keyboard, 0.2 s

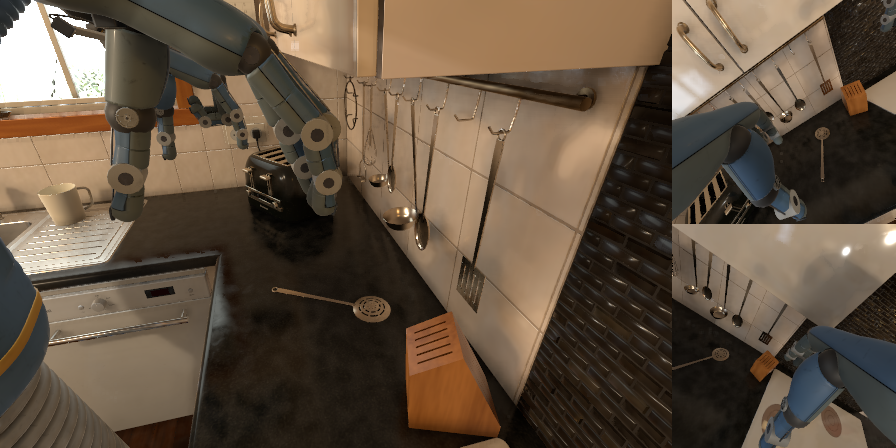R -116 131 313, 0 100 0, 98 0 22, 154, tips 26 -17 196, 37 167 199, 7 168 200, -22 168 194. L -280 190 711, 6 100 2, -97 6 -22, 88, tips 27 5 198, 27 -147 200, 11 -70 120, -18 -64 107. Camera 611, -1 48 87, 100 2 0

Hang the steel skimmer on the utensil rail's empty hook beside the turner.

L> d16 f44 w1 i1 l5 x13 thumb 0 -5 1 index 0 10 0
